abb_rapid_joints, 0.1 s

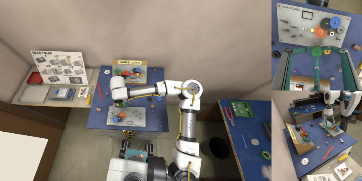R joints 112 7 -93 112 105 -83 29, 428 146 70, 0 0 -100, 27 96 0, 38, tips 0 -24 199, 22 13 199, -23 14 199. Torso joints 293. Base. Camera 114 5 905, 47 6 -88, 13 -99 0
MoveAbsJ [112.0,7.2,-93.2,112.5,105.4,-82.9,29.4], vmax, fine, tool0;
g_MoveTo 37.5;
Set_thumb [0.0,-23.7,198.8];
Set_index [21.6,13.0,198.7];
Set_middle [-22.6,14.0,199.0];
Set_torso [293.5];
Set_base [0.0,0.0,0.0];

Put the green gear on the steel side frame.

MoveAbsJ [112.0,0.6,-90.3,110.9,106.1,-84.0,24.0], vmax, fine, tool0;
g_MoveTo 22.8;
Set_thumb [0.0,-13.3,195.8];
Set_index [8.0,5.3,194.5];
Set_middle [-8.5,4.9,194.6];
Set_base [0.0,-0.1,0.0];
